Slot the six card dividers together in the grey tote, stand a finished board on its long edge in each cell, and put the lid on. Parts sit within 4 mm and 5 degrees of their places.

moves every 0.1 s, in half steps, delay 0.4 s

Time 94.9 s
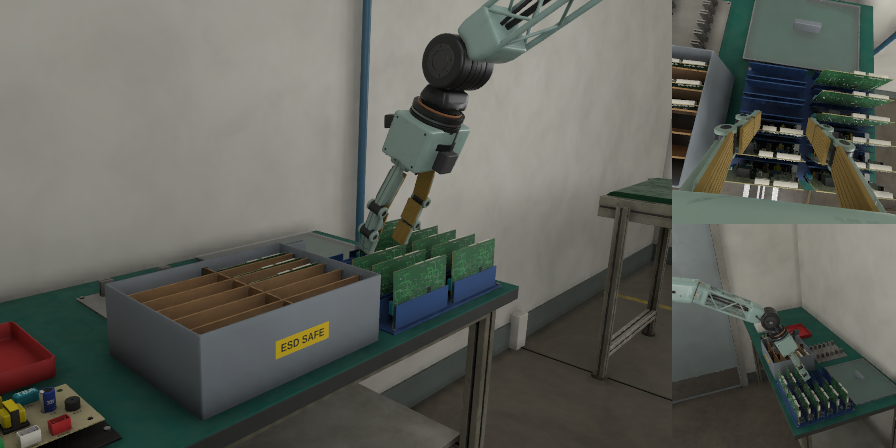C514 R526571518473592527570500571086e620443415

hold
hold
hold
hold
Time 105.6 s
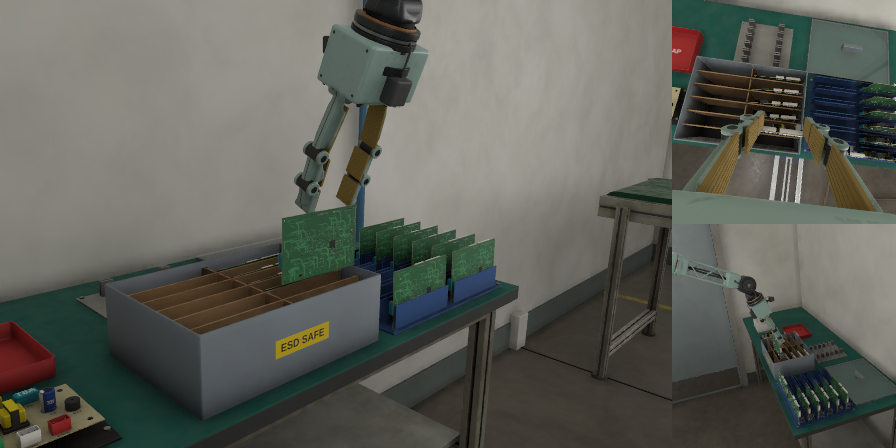C514 R499542471472592527570500572074e612421383

R500574500499498502500
R500576500501498503500
R499568502502496504500
R500560500502496504500
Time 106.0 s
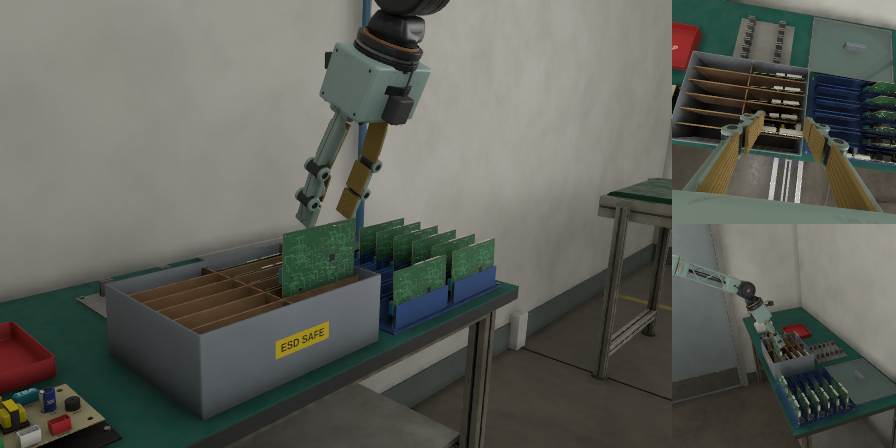C514 R500549471471591528569499572074e611422383

R502542501502496504500
R501530498
R500518500502498501500
R500512500
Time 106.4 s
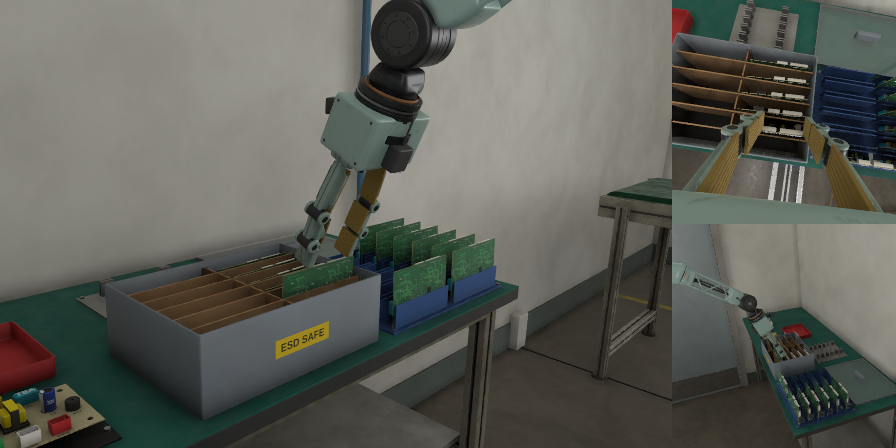C514 R499565471469591528568500574074e608427386

R500506500
R500502500
hold
hold
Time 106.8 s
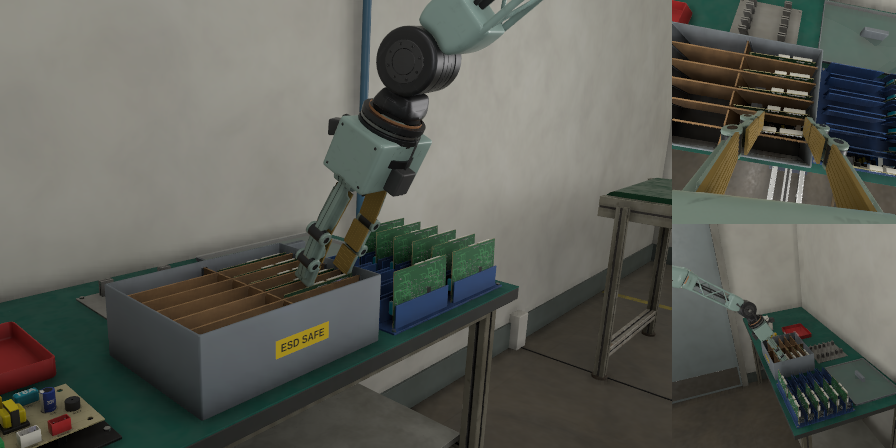C514 R499571471467590529566500575074e607430388

R500502500500500500510
R500502500500500500504
hold
hold
R500498500
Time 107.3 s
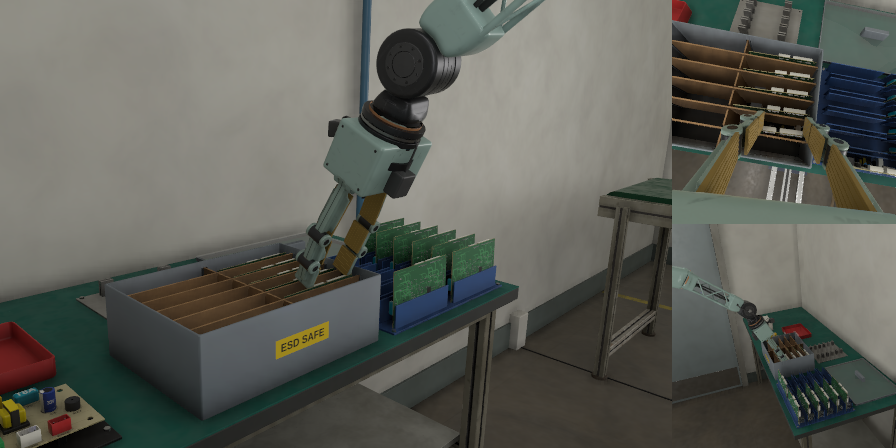C514 R499571471467590529566500575074e606430388

R500494500
R502482501
R502466501
R514452511
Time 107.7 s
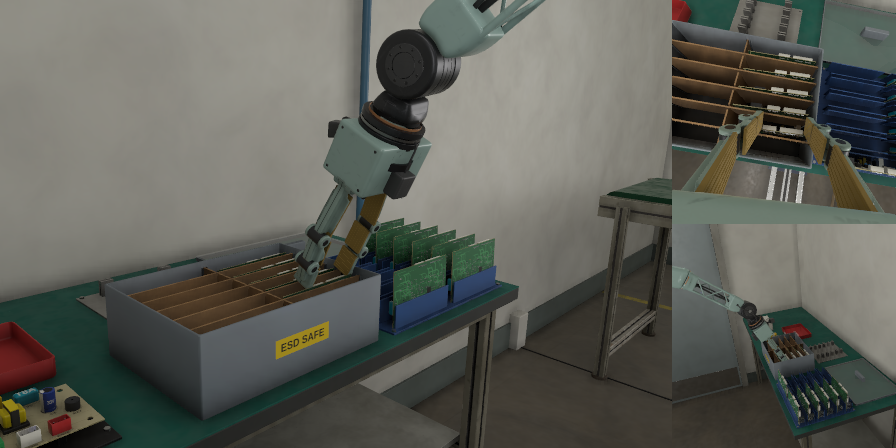C514 R499571471467590529566500575078e606430388

R537450527499500497500
R562462545496502495500
R574482555493502496500
R583498560493502496508
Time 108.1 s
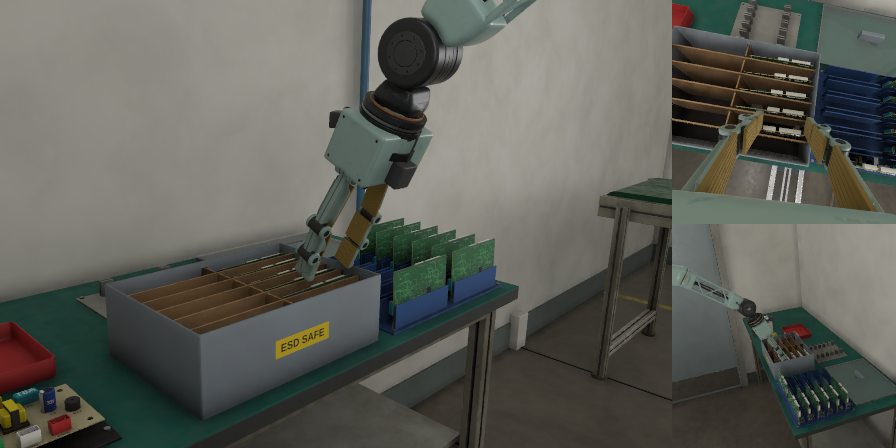C514 R500566471467590529566500575078e608428387

R586500562496502495500
R586500562496504495500
R584500561496504495500
R584502561497502493500
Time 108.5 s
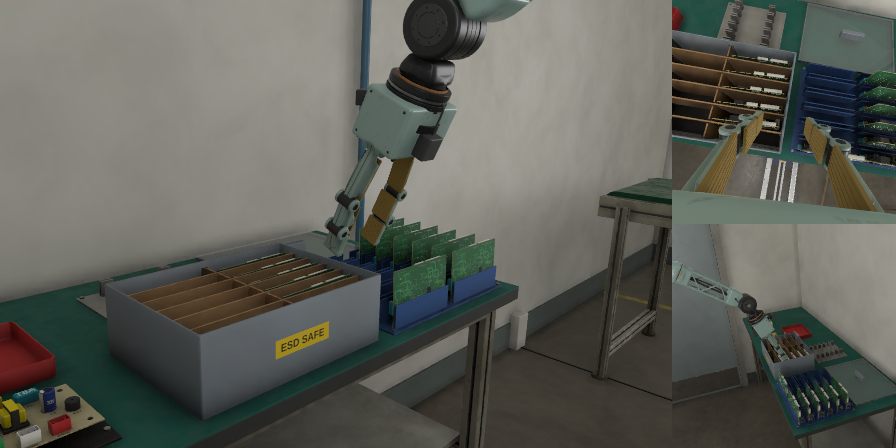C514 R512560481470591527567500574078e615424390

R581504559495502492500
R567512548
R541524530
R516524512501502498500
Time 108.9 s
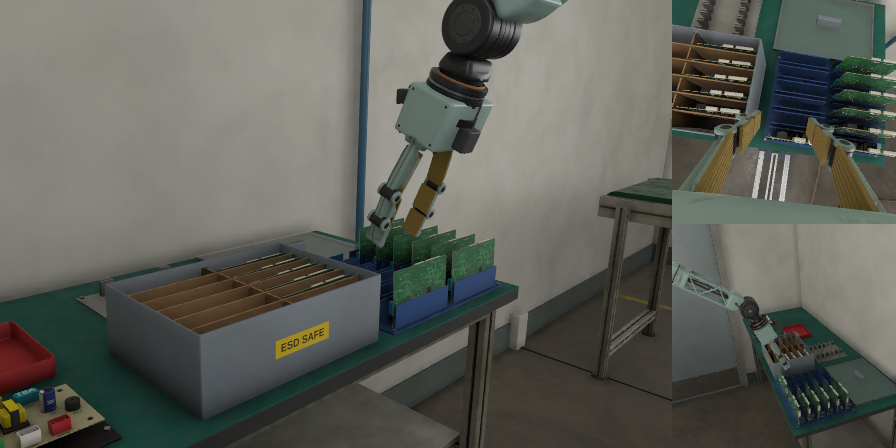C514 R530560494472593525568501573086e624422398

R504514505
hold
hold
hold
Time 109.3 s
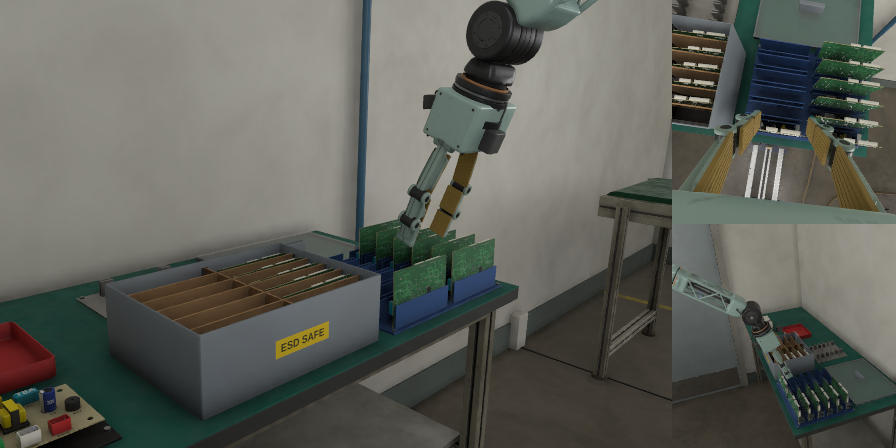C514 R542563502474594523569501573086e630423405

R499516497500502500500
R500532496
R500540496500502500500
R501530498
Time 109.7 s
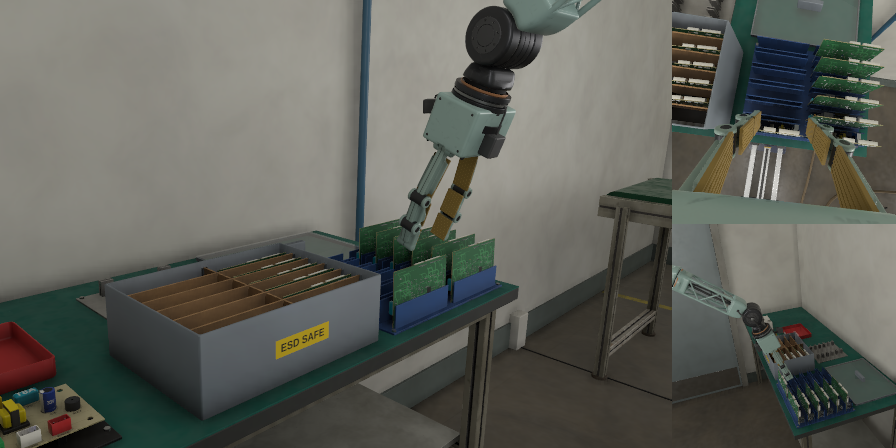C514 R542564503475594524569500572086e629424406

R500516500
hold
R500500500
R500500500501500498480
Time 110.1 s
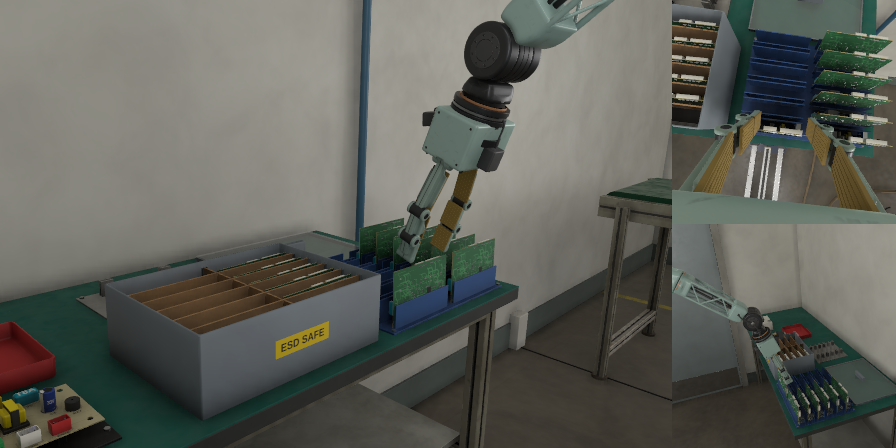C514 R542570502476594524570500571086e628426407

R500500500
hold
hold
hold
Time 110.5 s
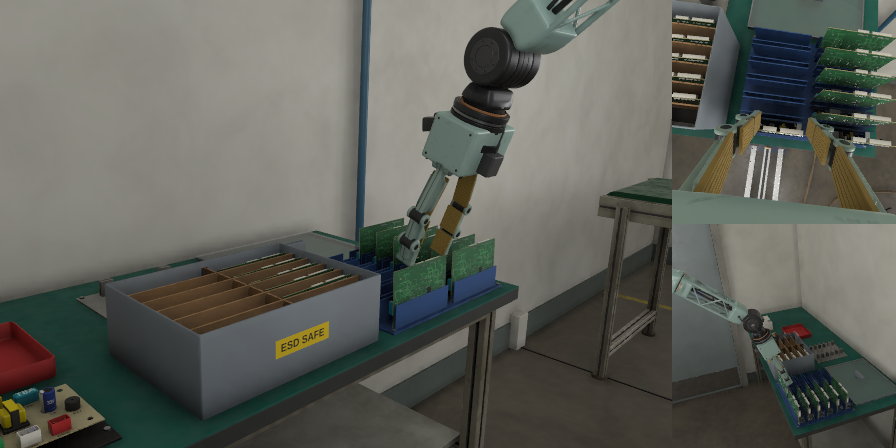C514 R542571502476594524570500571086e627427407

hold
hold
hold
R500478500
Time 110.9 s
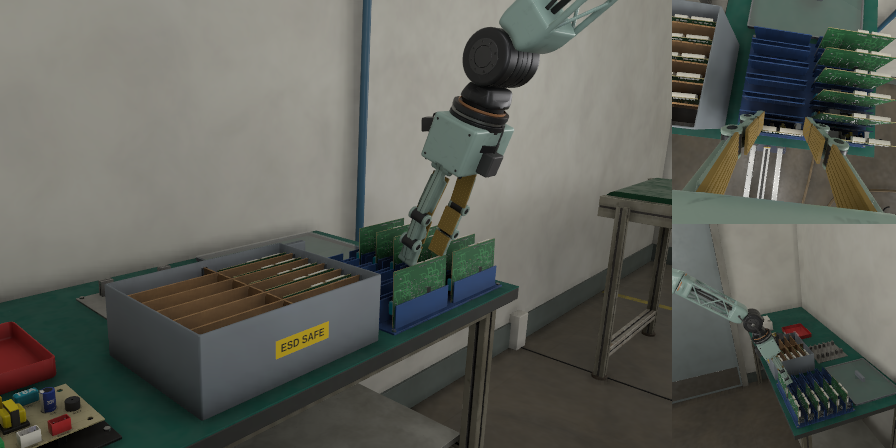C514 R542571502476594524570499571074e627427407

R500452500
R500418500
R497402498498500499500
R487394487
R475400473
R455422451500500500500
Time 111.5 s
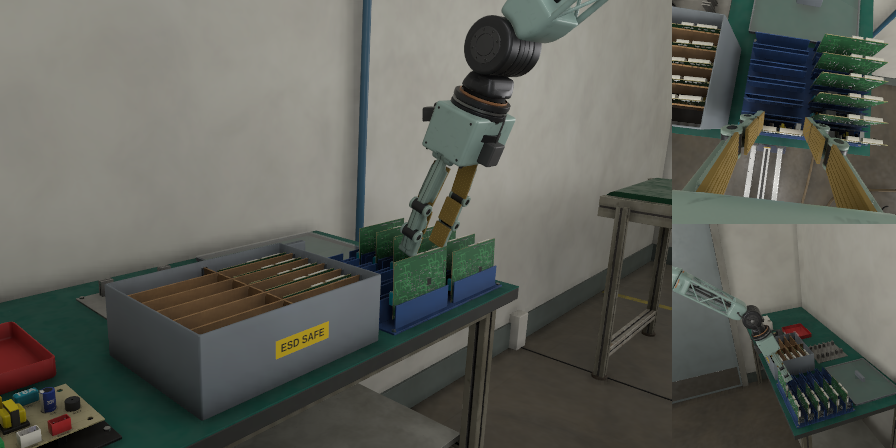C514 R542565502476594525570499571074e628425406

R438448436502500501500
R427474427
R426490422501498503500
R424500421501498503500
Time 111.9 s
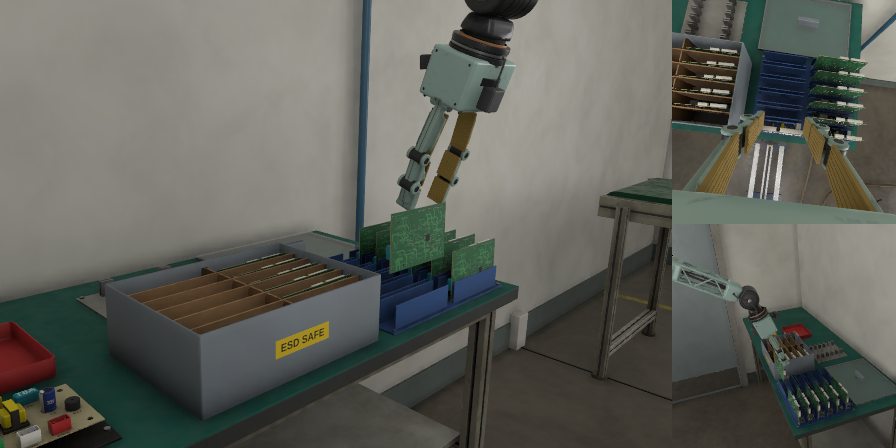C514 R539544498476594524570500571074e631417400

R424500421501498503500
R424498421501498503500
R430502427
R448512447
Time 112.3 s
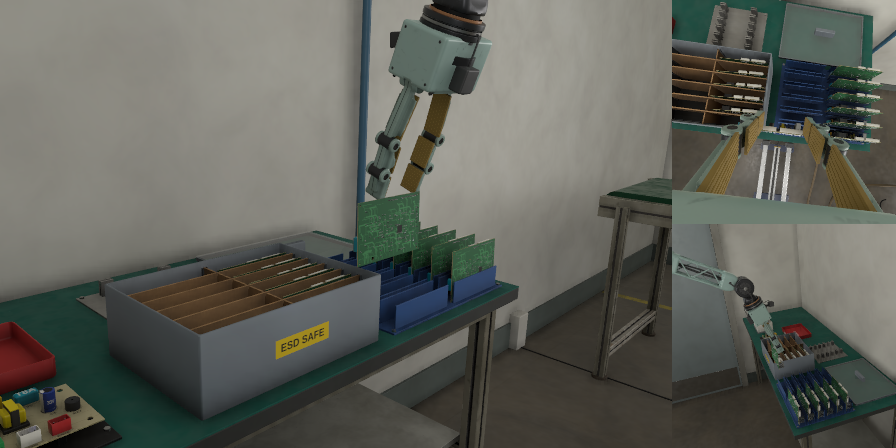C514 R524540483476594525570499571074e626414390

R469520469
R488518488
hold
R500498500499500502500
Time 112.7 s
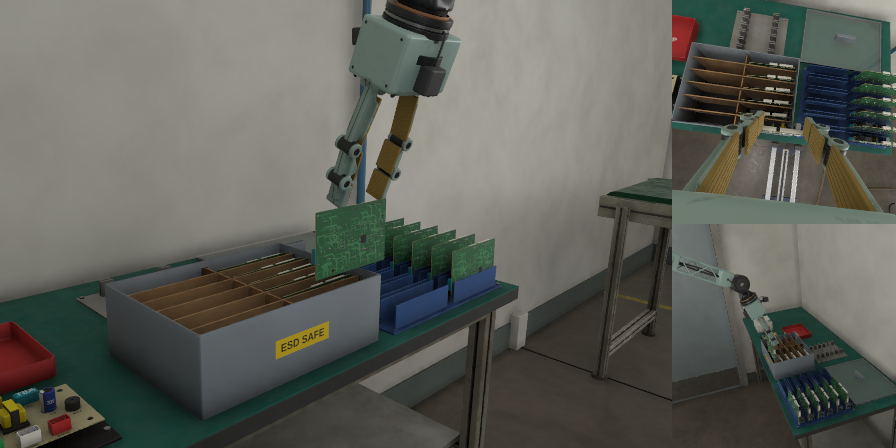C514 R509540467475593526570499572074e618414381

hold
R500502500
R503514499502500501500
R503528499502500504500
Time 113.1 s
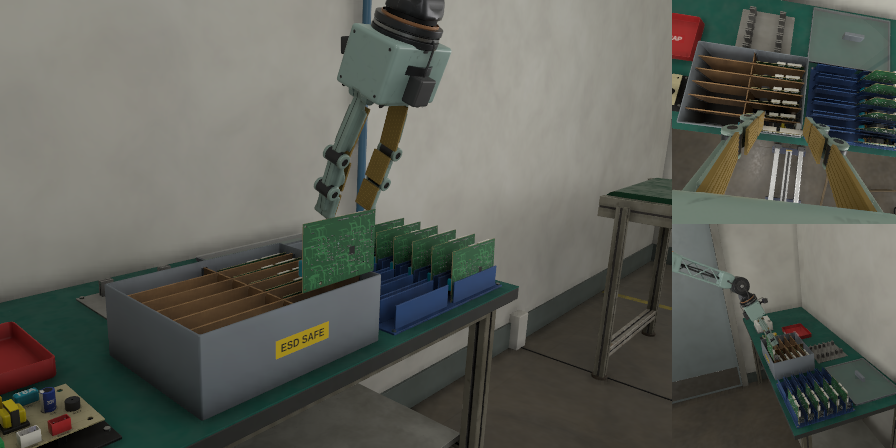C514 R507543464474593526570500572074e616415380

R503548499
R502562501
R500574500502498501500
R498576499503496502500
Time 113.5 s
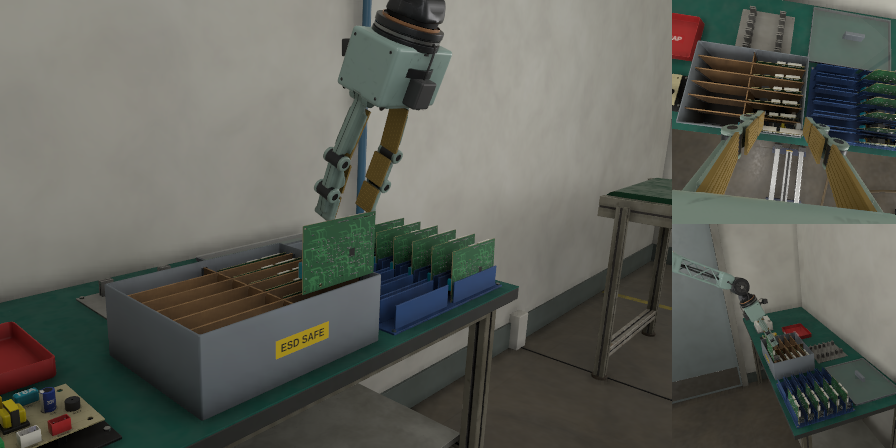C514 R507544464473593526570500572074e616415380

R497570498502496504500
R498560499502496504500
R500544500
R500532500503498502500
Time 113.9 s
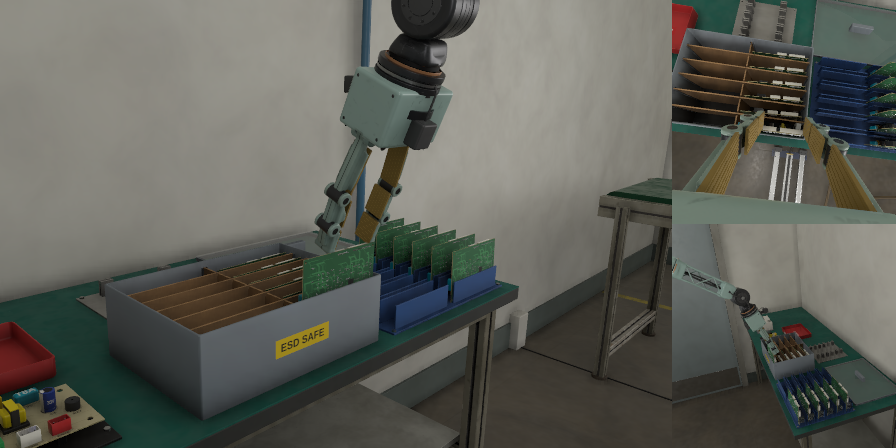C514 R507557465472592527569500572074e613418382

R500518500
R500512500
hold
hold
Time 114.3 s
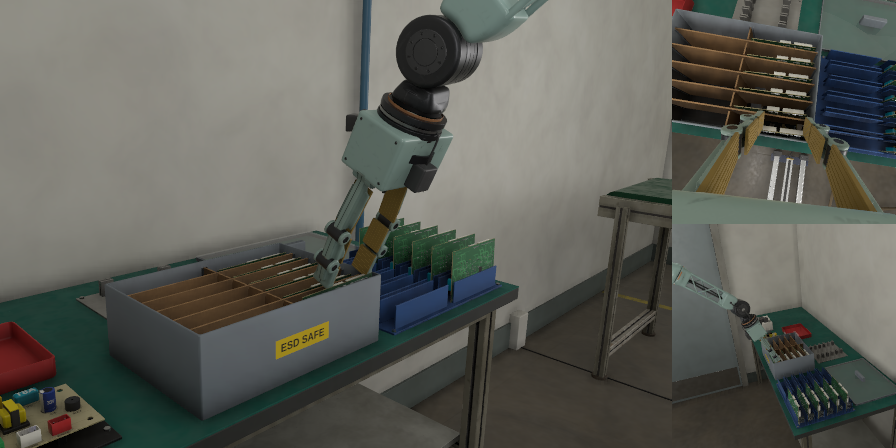C514 R507569464469591528567500574074e610423384

hold
R500502500500500500510
R500502500500500500504
hold
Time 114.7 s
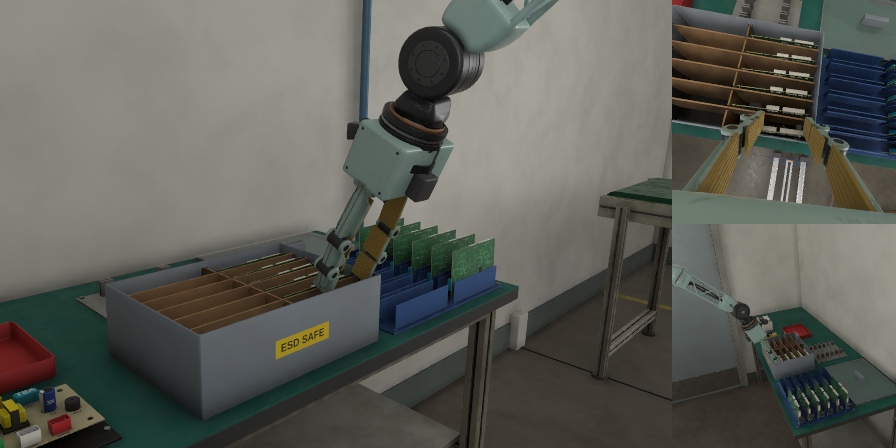C514 R507571464468590529567500574074e610424384

hold
hold
hold
hold
R500496500
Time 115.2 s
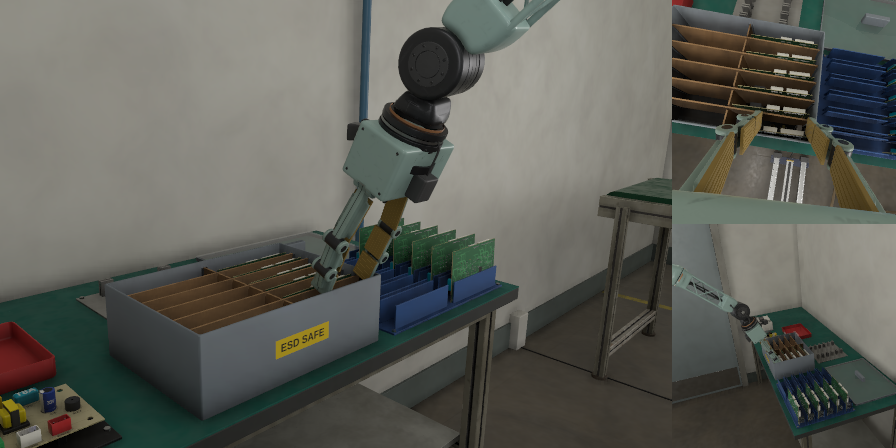C514 R506571464468590528567500574082e610424385

R500490500
R501470503
R503452511
R510446541502500501500
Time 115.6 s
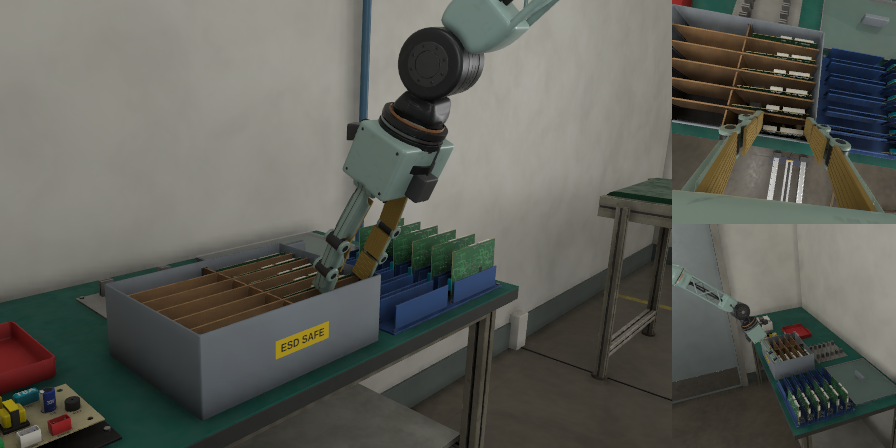C514 R507571464468590529567500574078e610424385

R518460574502500504500
R524480602504502505500
R527492613505502508508
R528500616507502507500
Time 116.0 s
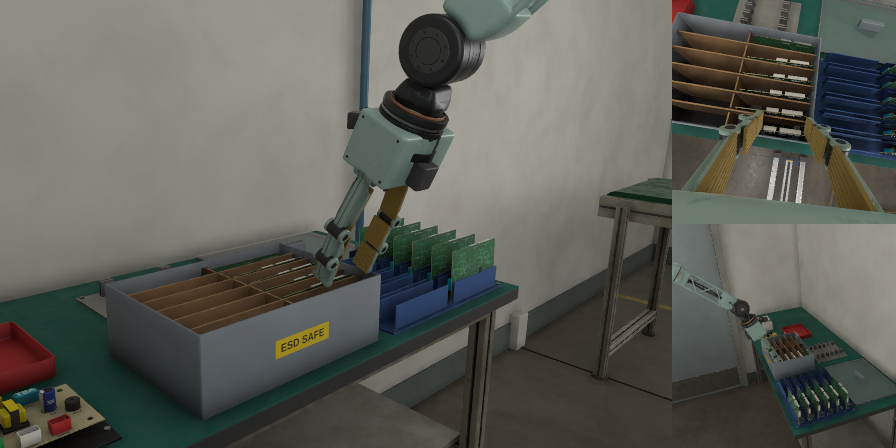C514 R507566465468590529567500574078e612422384

R529500617507500507500
R528498616507500507500
R529502617507502507500
R528502616507502507500
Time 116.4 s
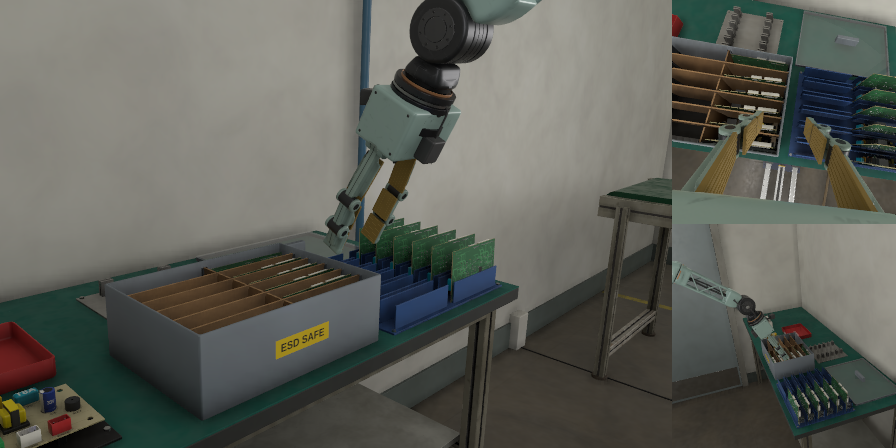C514 R511560483466589531568500574078e616423392

R529500614507502507500
R528500616509502508500
R528500616509502508500
R528500616509502508500
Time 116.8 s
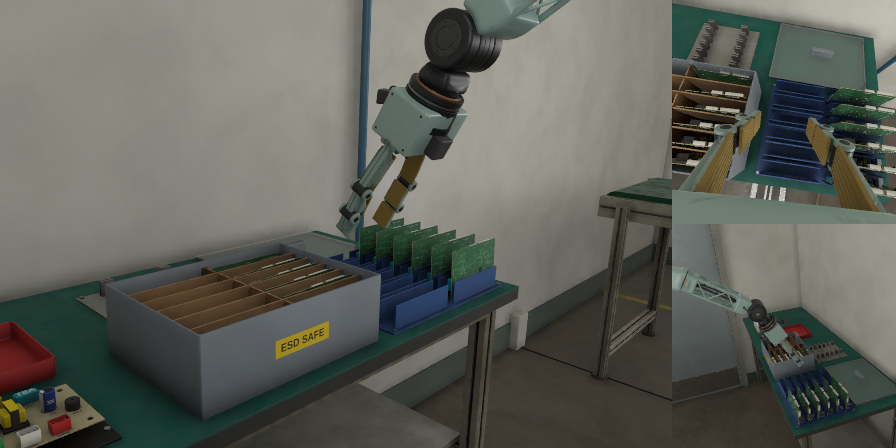C514 R517560508463587533568500574086e620431404

R526500614509502508500
R527500613509502508500
R526500614509502508500
R526502614509502508500
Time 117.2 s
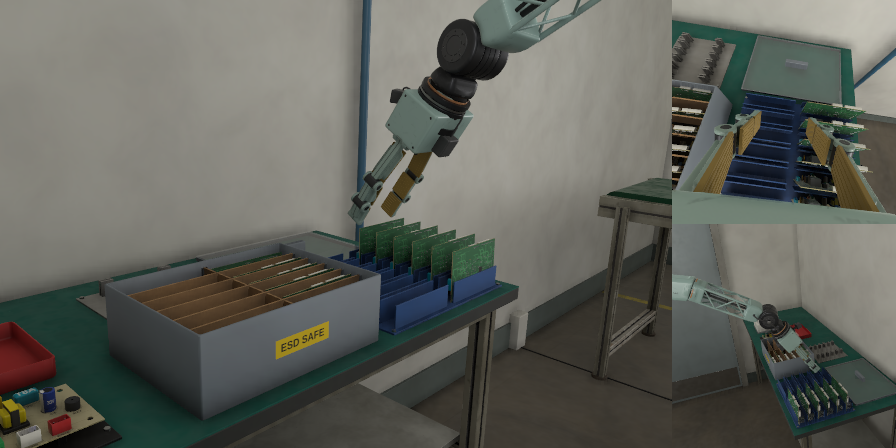C514 R522560531460584537568501573086e624440417

R525506609509502508500
R517518579
R509530546
R499524516
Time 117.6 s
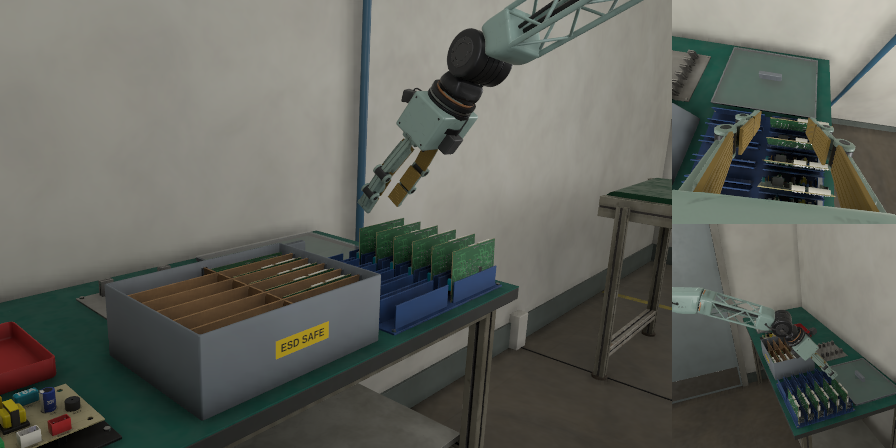C514 R528560555457581540569501573086e628454429

hold
hold
hold
R501516498503502499500
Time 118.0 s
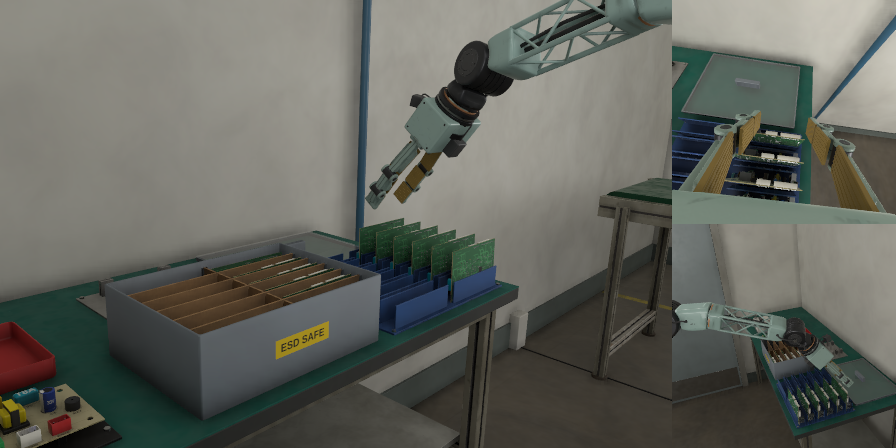C514 R532563571455579542569501572086e631469439

R501530498
R501538498
R500530500500502500500
R501518498
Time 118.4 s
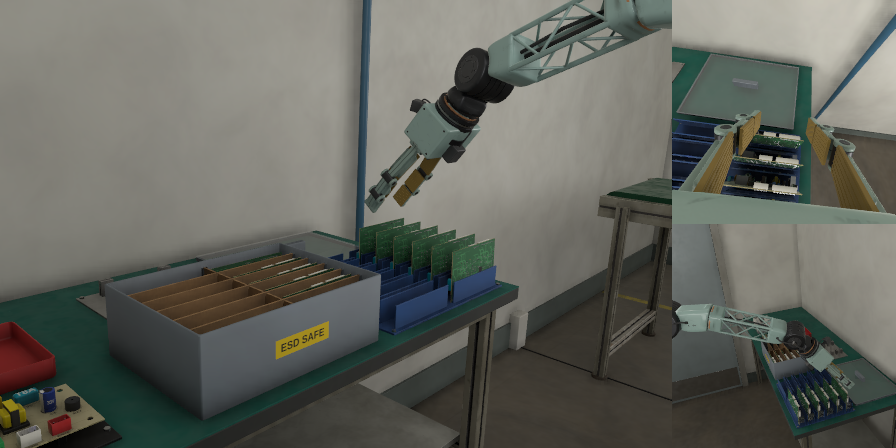C514 R532564572455578543569500572086e631468439

hold
hold
R500498500500500500479
hold
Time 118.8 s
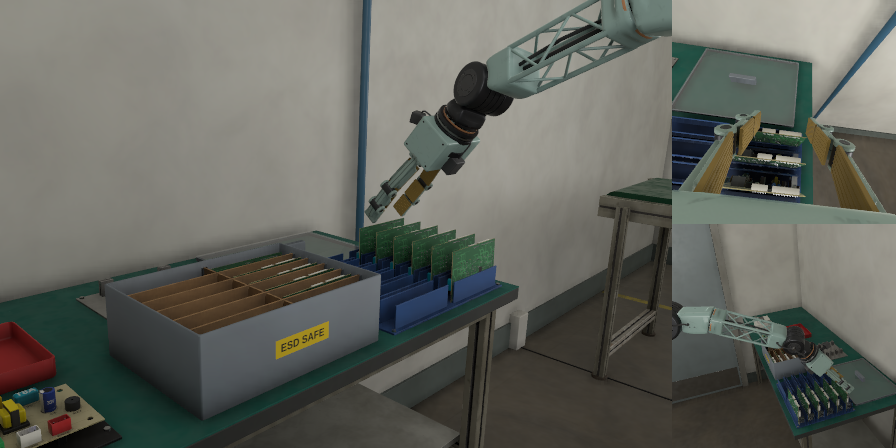C514 R532570572455577545570500571086e630470439

hold
hold
hold
hold
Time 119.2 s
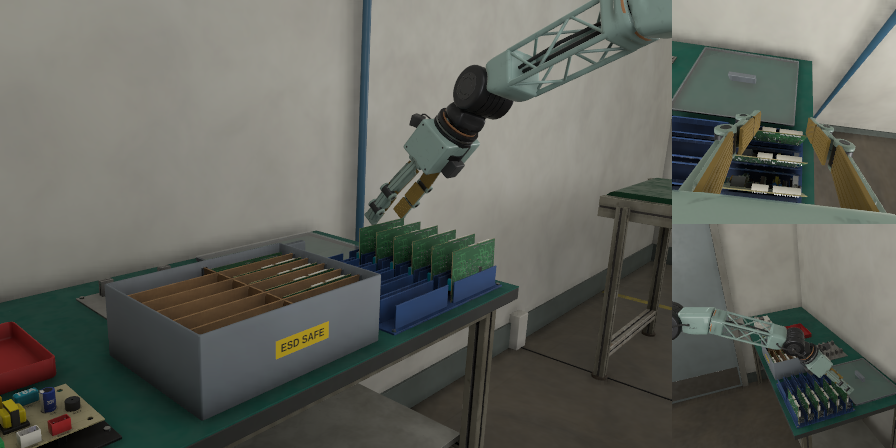C514 R532571572455578545570500571086e630470439

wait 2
R500478500
R500450500
R498414499
R496396495
R487392483
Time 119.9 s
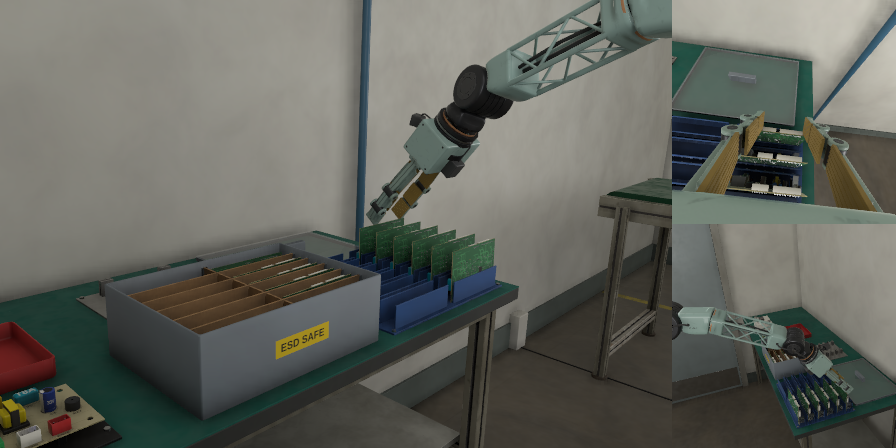C514 R532571572455578545570500571074e630470439

R472400469
R454424448
R439450432
R430476419502500501500
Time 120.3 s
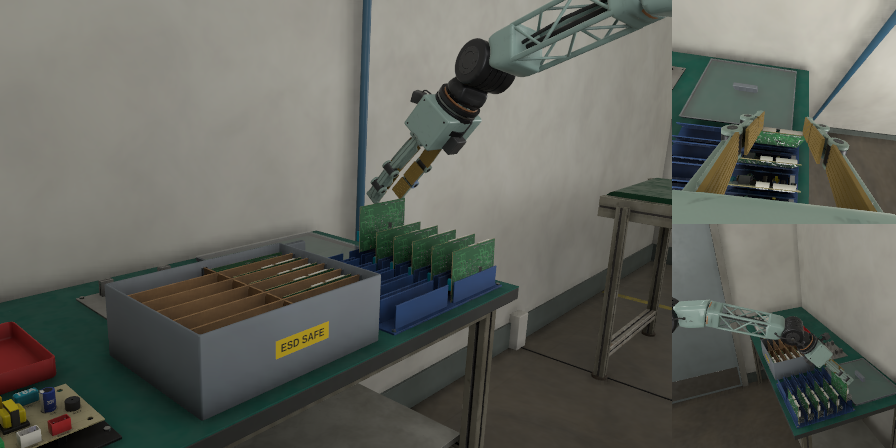C514 R532557571455577545570500571074e631463437

R427490416
R427500413
R426500415
R426500415
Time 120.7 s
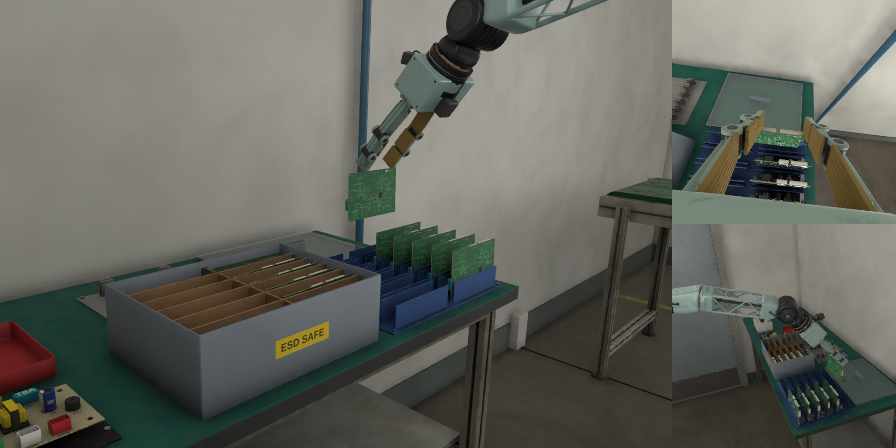C514 R523540562455577545570500571074e628453429

R426500415
R427498413499498502500
R426498415
R426500415
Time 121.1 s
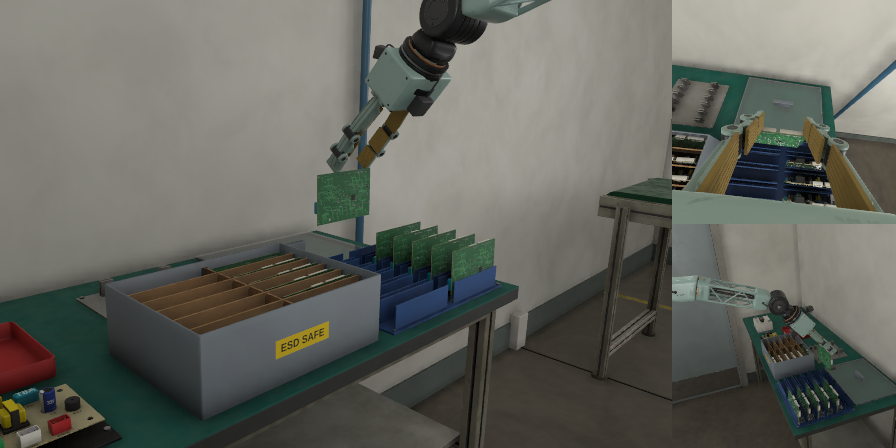C514 R508539544455577546571499571074e621446418

R426502415
R427500416500498500500
R426498415
R427500413
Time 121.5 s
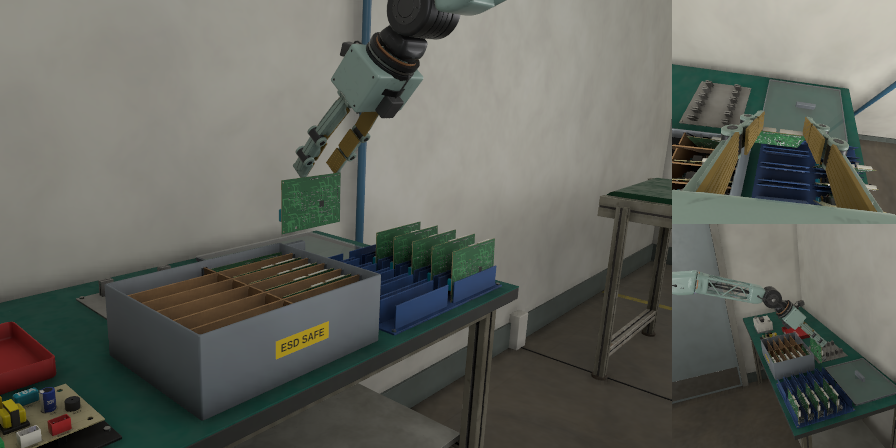C514 R493539526454576546570500571074e613442408

R427500413501500503500
R426500415
R426500415
R426500415
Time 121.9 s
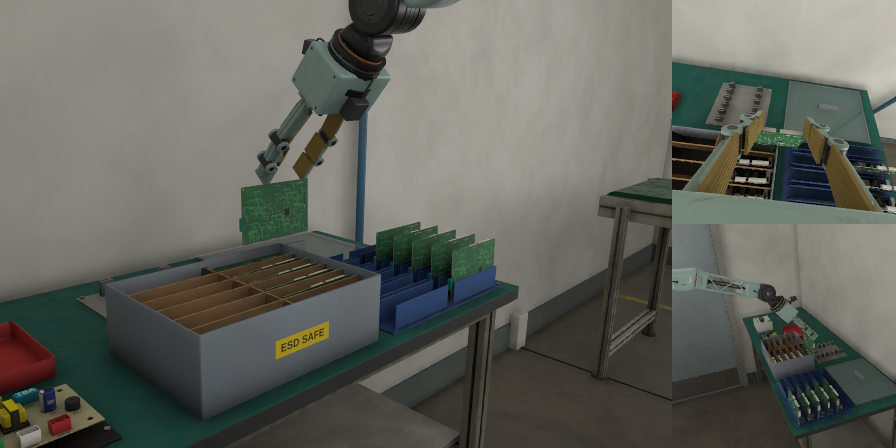C514 R478539508454576545570499572074e604442398

R426500415501498503500
R427500416
R432500420
R450510441
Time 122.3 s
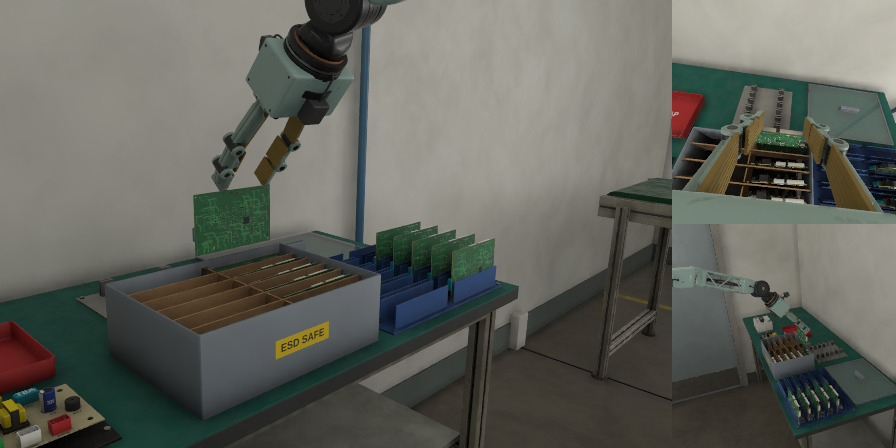C514 R463539490454576546570500571074e596443388

R469522467
R487520487
hold
R503496499
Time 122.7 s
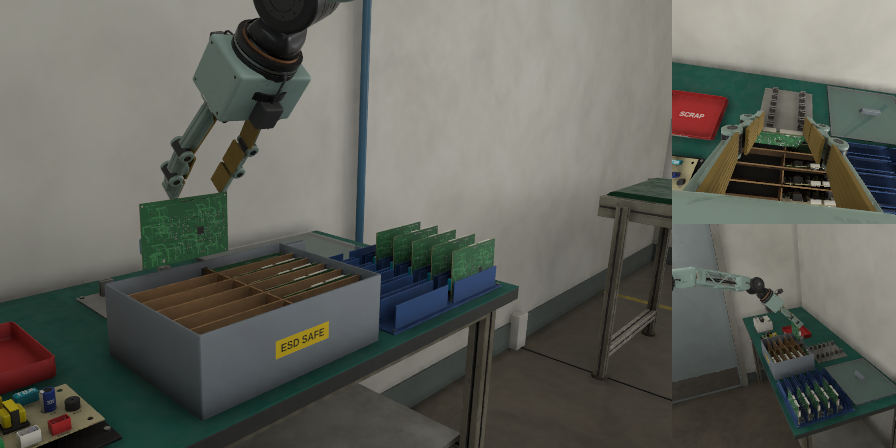C514 R448539473453575546570500572074e588446379

hold
R500502500
R500512500
R501528498
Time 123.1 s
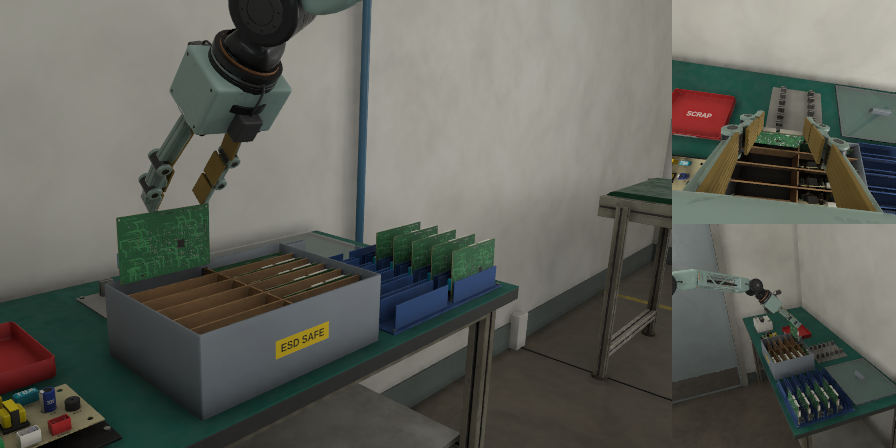C514 R444543468453575546570500572074e585449376

R502548501
R500562500
R500574500500498500500
R500578500502498501500
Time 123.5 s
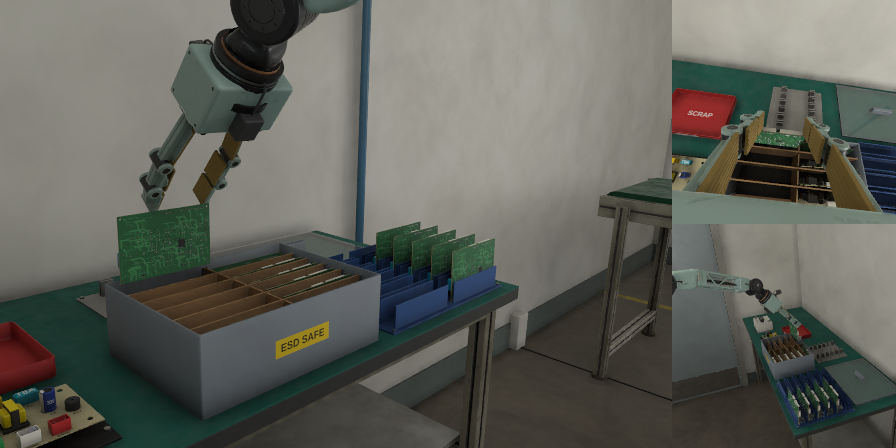C514 R444543468453575546570500572074e585449377

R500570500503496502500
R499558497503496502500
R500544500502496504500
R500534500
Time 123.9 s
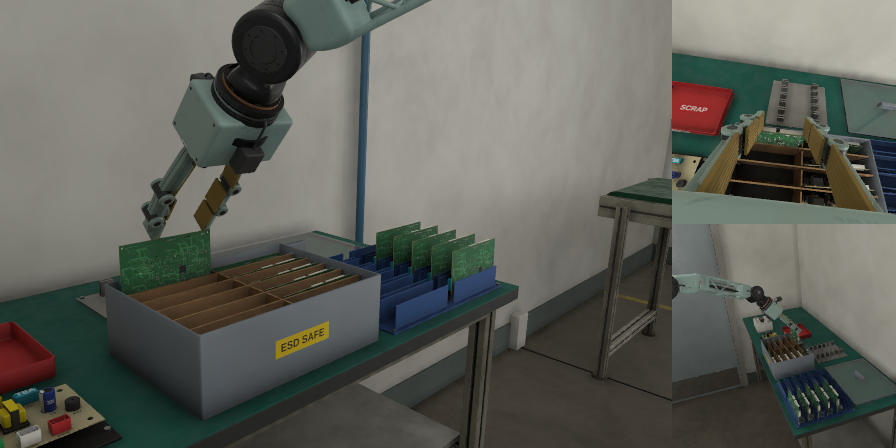C514 R444555468453575546569500572074e583453378

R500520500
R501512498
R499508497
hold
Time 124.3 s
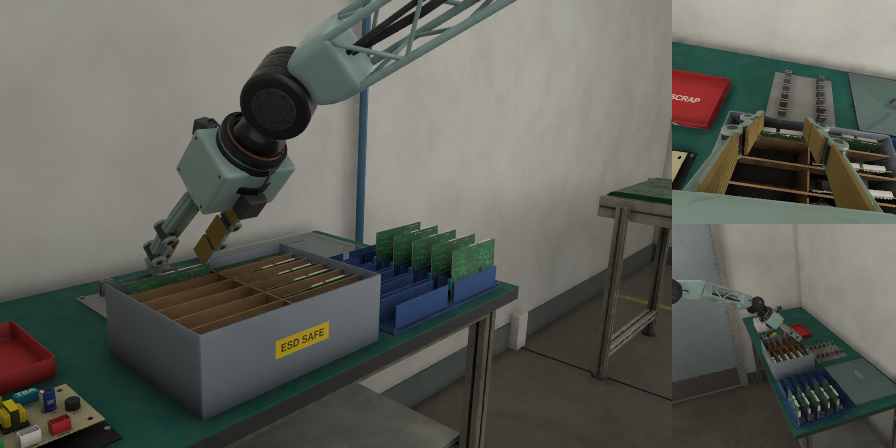C514 R444568468450573546568500574074e581458379

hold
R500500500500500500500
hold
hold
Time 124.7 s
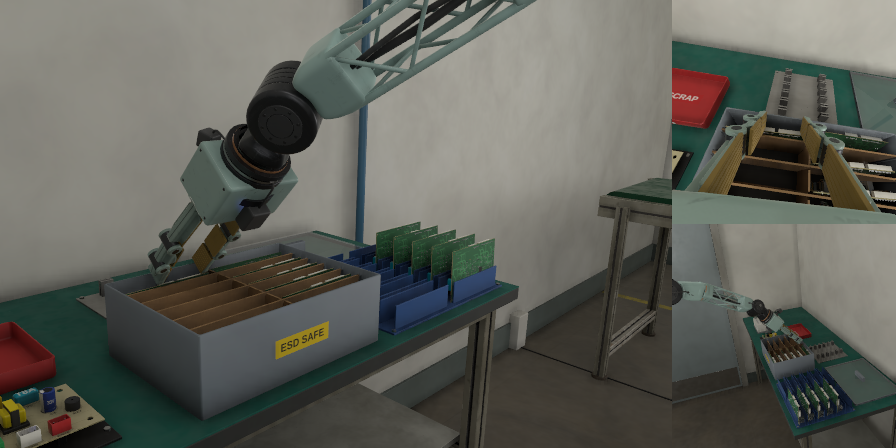C514 R444570469449572546567500574066e581458379

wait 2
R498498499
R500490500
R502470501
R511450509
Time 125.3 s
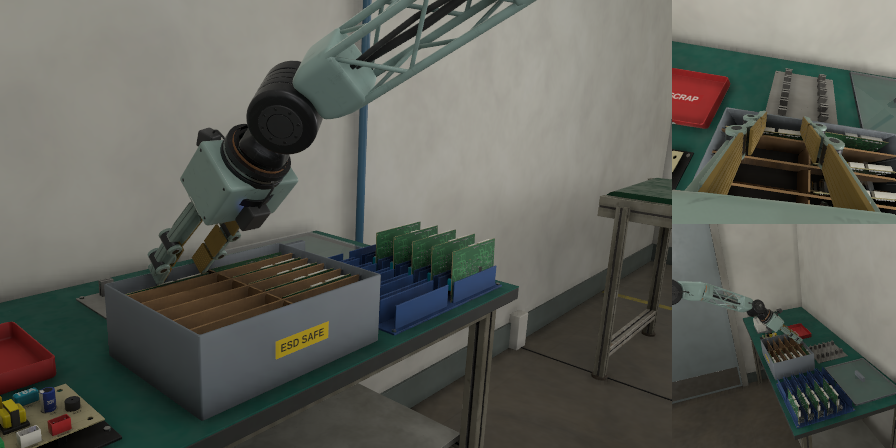C514 R444570469449572546567500574065e581458379

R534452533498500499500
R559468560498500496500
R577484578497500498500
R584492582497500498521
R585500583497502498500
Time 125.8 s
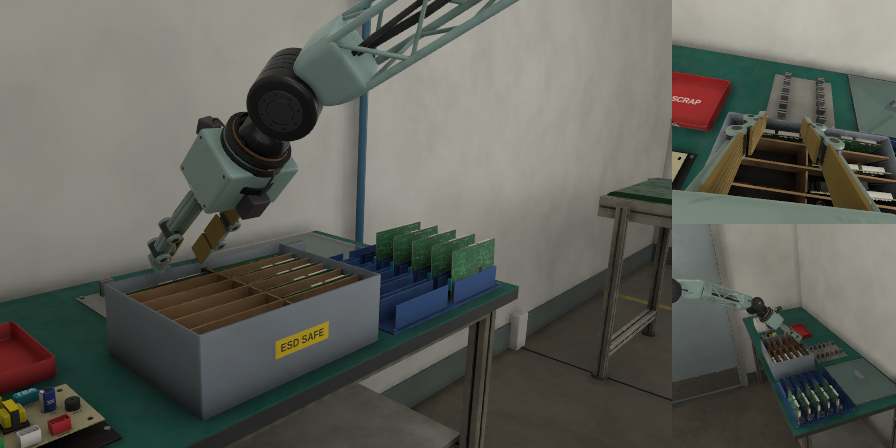C514 R444565469449572546567500574065e583455379

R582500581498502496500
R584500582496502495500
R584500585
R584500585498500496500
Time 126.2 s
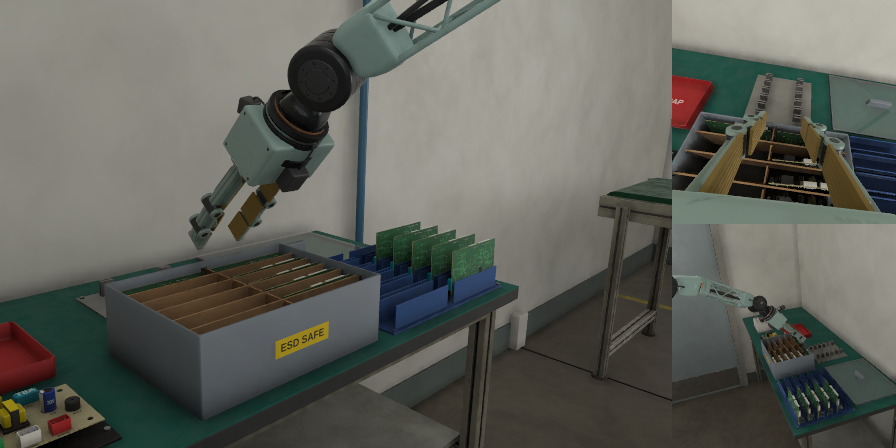C514 R459560483450574545567500574066e591449387

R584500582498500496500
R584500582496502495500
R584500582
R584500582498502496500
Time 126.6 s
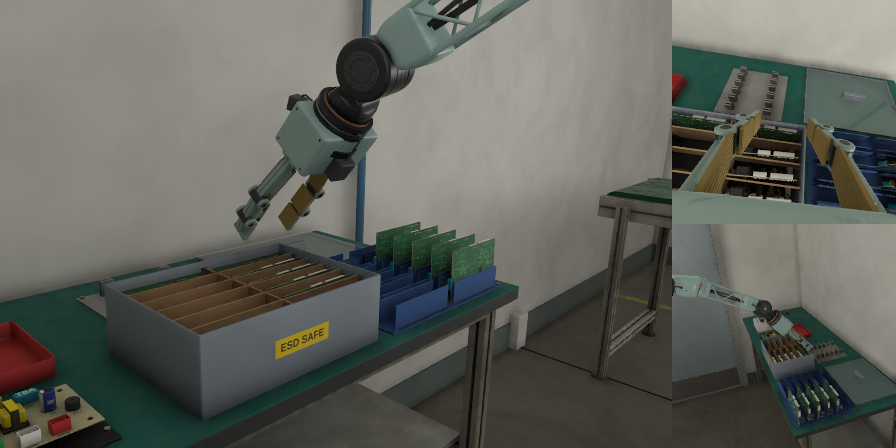C514 R476560501452575544568501573086e601446397

R584500582498502496500
R584500582498502496500
R584500582
R584500582498502496500
